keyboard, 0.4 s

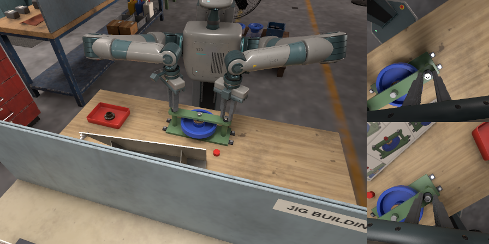R -52 680 794, 0 100 0, -54 0 84, 27. L 180 680 726, 0 100 0, 78 0 -63, 27. Base. Camera 813, -1 70 71, 100 1 0

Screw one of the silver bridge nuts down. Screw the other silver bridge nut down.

R> q48 L> q48
